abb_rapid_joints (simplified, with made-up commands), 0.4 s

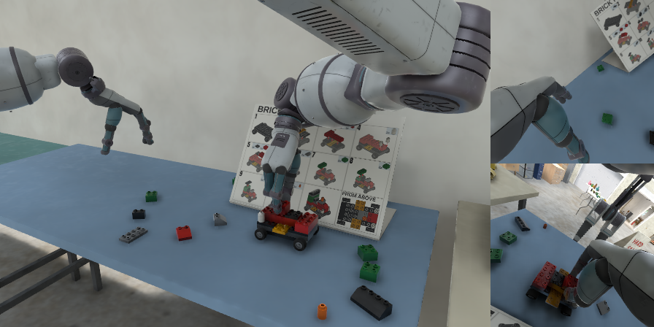R joints 79 27 -87 81 97 -100 -128, 587 -89 86, 1 0 -100, -100 -5 -1, 13, tips 21 34 153, 23 80 154, 9 55 79. L joints 9 58 -5 120 42 -64 24, 558 403 164, -1 1 -100, -99 10 1, 119, tips 21 14 152, 30 -130 154, 6 -130 154. Torso joints 535. Base. Camera -119 -468 447, 79 53 -31, 56 -83 -1
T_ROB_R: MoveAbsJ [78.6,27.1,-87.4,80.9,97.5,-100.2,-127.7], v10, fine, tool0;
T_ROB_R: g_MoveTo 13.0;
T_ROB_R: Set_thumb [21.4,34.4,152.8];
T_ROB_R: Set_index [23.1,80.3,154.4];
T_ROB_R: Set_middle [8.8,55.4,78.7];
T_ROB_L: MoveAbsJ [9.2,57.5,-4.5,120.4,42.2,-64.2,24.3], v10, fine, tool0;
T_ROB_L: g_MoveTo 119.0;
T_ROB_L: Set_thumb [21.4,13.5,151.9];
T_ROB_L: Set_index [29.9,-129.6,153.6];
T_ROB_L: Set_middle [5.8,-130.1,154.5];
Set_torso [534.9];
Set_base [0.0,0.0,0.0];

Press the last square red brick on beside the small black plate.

T_ROB_R: MoveAbsJ [78.3,26.8,-87.5,80.3,97.1,-100.0,-128.1], v20, fine, tool0;
T_ROB_R: g_MoveTo 0.0;
T_ROB_R: Set_thumb [23.4,54.0,147.0];
T_ROB_R: Set_index [26.1,61.3,148.5];
T_ROB_L: MoveAbsJ [9.2,57.5,-4.5,120.4,42.2,-64.2,24.2], v10, fine, tool0;
T_ROB_L: Set_thumb [21.3,13.5,151.9];
Set_base [0.2,0.0,0.0];
